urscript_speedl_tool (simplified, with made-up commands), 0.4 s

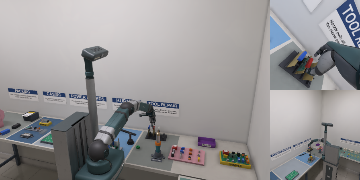R 145 849 1673, 15 99 -5, 29 0 96, 34, tips 15 13 125, 15 81 125, 6 44 74. Base. Camera 969, -1 29 96, 100 3 0

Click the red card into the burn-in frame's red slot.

speedl(in_tool([0.003, 0.000, 0.019, 0.00, 0.00, 0.00]), a=5)
rq_move(163)
set_thumb([0.000, 0.000, 0.000])
set_index([0.000, 0.000, 0.000])
set_middle([0.000, 0.000, 0.000])
set_base([0.000, 0.000, 0.000])
